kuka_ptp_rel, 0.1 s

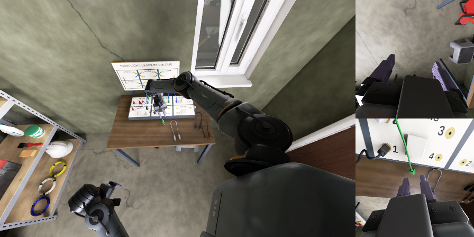R joints 75 43 -118 40 -63 29 136, 493 -517 887, -14 15 -98, -70 -72 -1, 28. L joints 18 -5 -25 90 11 -108 15, 492 63 951, 0 0 -100, 0 -100 0, 94. Torso joints 548. Base. Head -69 57. Camera 185 -65 1668, 20 -50 -84, -93 -36 0

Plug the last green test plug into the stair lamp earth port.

R: PTP_REL {A1 -0.31, A2 -0.46, A3 -0.12, A4 -0.93, A5 -0.14, A6 0.40, A7 -0.33}
L: PTP_REL {A1 -0.09, A2 -0.07, A3 -0.08, A4 -0.12, A5 0.03, A6 0.17, A7 0.06}
SET_torso({t1 1.0})
